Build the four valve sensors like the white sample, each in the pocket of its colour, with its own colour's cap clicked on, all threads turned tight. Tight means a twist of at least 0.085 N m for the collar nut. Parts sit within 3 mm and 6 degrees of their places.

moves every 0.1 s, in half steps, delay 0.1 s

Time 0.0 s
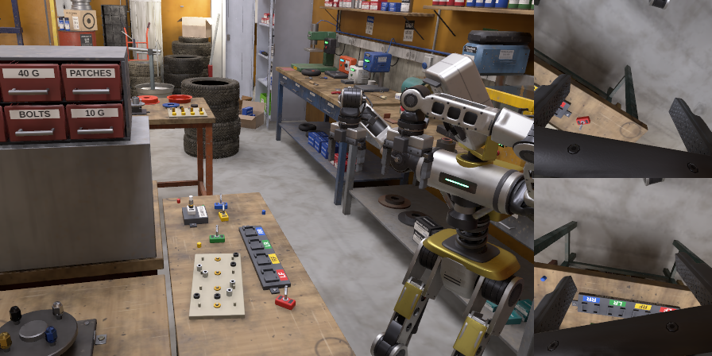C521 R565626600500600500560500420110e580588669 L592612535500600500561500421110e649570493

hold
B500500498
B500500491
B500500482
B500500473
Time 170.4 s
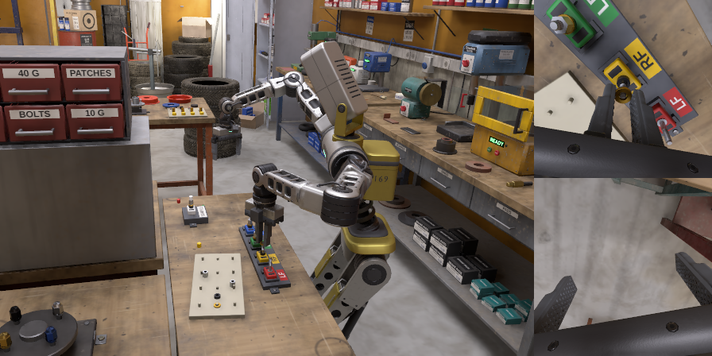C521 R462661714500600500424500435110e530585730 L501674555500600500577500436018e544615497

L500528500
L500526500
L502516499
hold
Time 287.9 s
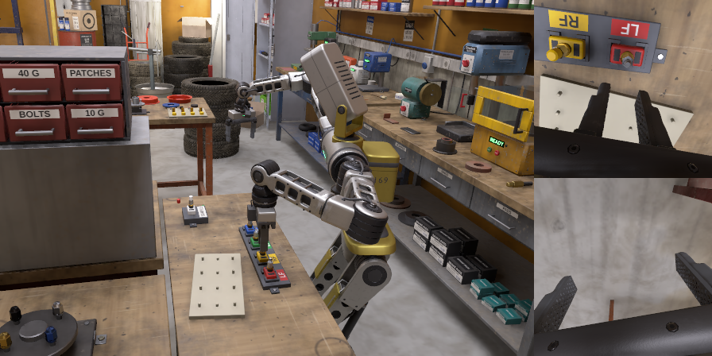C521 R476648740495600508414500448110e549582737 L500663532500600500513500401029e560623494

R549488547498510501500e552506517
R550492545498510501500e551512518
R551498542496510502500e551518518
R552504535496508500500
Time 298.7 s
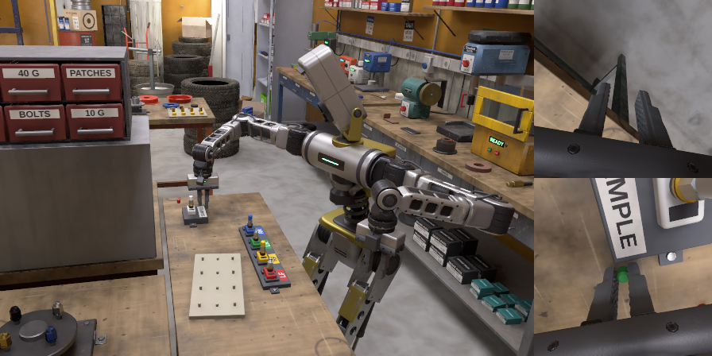C521 R445689648500600501403500476013e479624710 L571663501500600500572500431029e642623508

R501440497
R508430489500498500500
R516438477499492498500
R534452451499482498500e480478476 Le500500500
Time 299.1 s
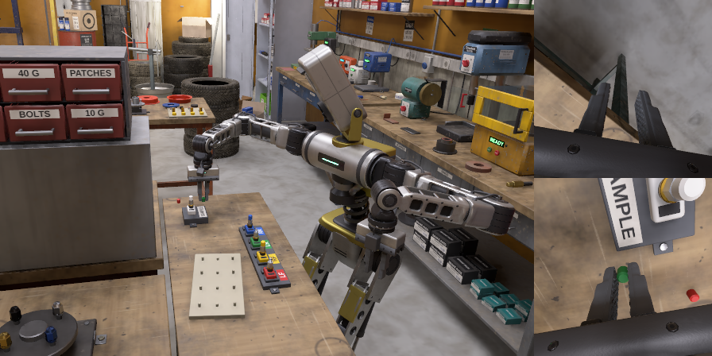C521 R446679647500600501403500475013e479623711 L571663501500600500572500431029e642623508

R551466425500474500500
R559474414500470500500
R562480413500470500500
R562482411500470500500
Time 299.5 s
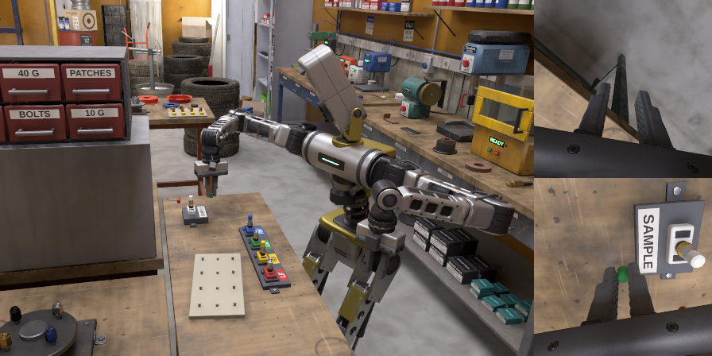C521 R454671635500600501408500461013e473618702 L571663501500600500572500431029e642623508

R562482411499470498500
R560480412499470498500e467466416
R561480413499468498500e473464406
R562480413500468500500e479468404
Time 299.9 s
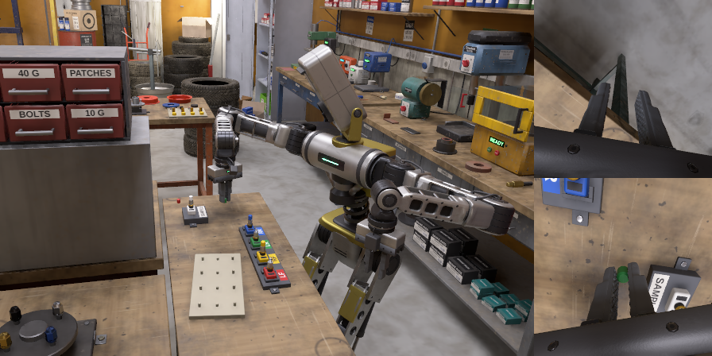C521 R469666613500600501421500438013e464611684 L571663501500600500572500431029e642623508

R562482411498470501500e485476399
R560482412497470499500e495476396
R561484413499470498500
R559492414500470500500
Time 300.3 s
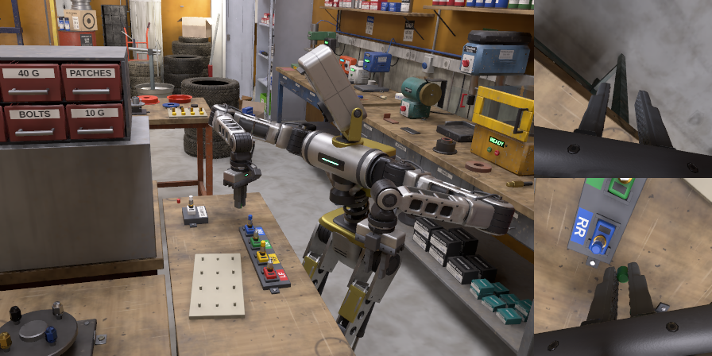C521 R481662596499600501436500423013e461605662 L571663501500600500572500431029e642623508

R553504421500474500500
R537520447497482499500
R520530473497490499500
R506522490
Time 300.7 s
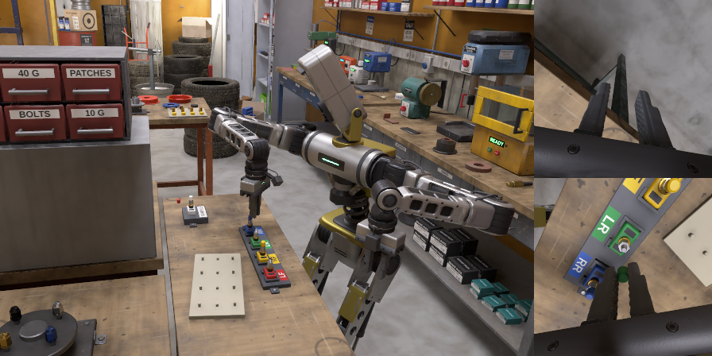C521 R495663577500600501455501411013e463604642 L571663501500600500572500431029e642623508

hold
hold
hold
hold
R500508500
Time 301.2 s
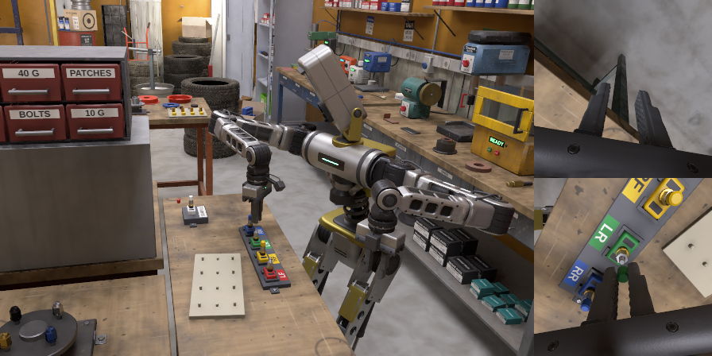C521 R495666576500600500456500410013e463606640 L571663501500600500572500431029e642623508

R503518501
R503520501
R500518500
R500516500
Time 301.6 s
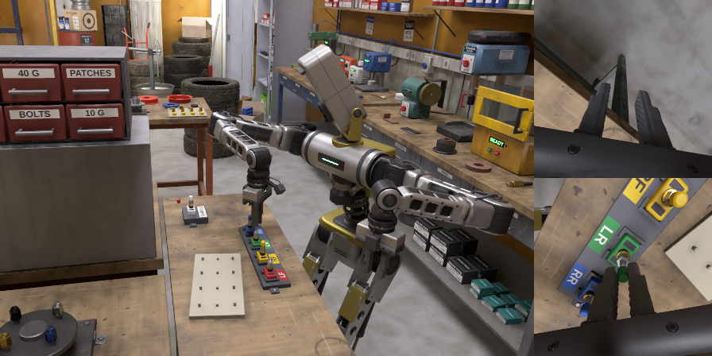C521 R496669576500600500456500410013e463607640 L571663501500600500572500431029e642623508

R500516500
R500518500
R500516500
R500510500
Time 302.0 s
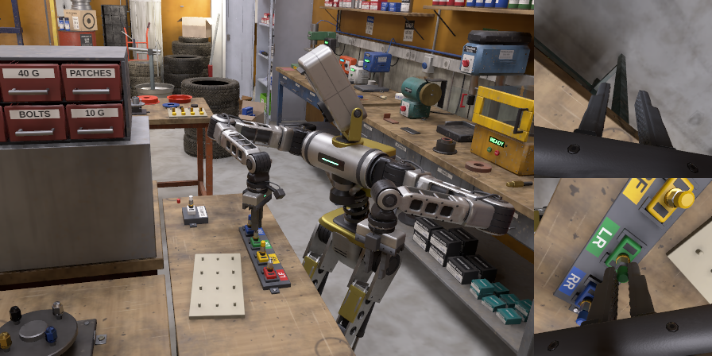C521 R496672576500600500456500410013e462609639 L571663501500600500572500431029e642623508

Re502494499
hold
hold
R500502500500498500510
